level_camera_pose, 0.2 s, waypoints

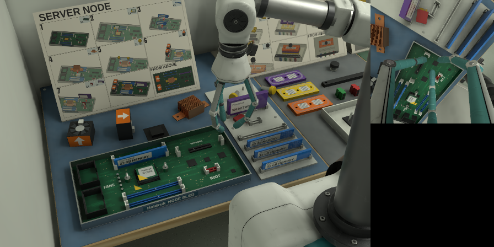R 88 645 724, -1 100 1, 34 1 -94, 30, tips 0 -21 200, 18 11 199, -19 11 199. Camera 1575, -1 66 75, 100 2 0
R522661431499600501534501406030t500500500i500500500m500500500

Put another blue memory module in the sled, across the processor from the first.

R539661433500600500534500406031i501500500m499500500
